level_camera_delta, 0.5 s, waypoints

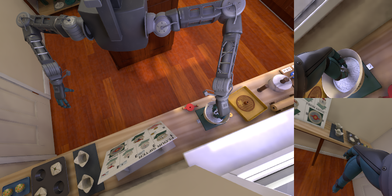R -598 801 321, 0 100 0, -4 0 -100, 96, tips 15 -12 123, 21 106 124, 4 106 125, -13 107 122. L 345 841 207, 1 100 2, -35 -2 94, 13, tips 15 -31 125, 24 -58 126, 6 -60 125, -10 -43 56. Base. Camera 943, -9 93 36, 100 9 0

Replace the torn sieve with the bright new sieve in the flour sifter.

R500500500 L501507501498500501487t501496499i499502499m500501499r500501501 B500500500
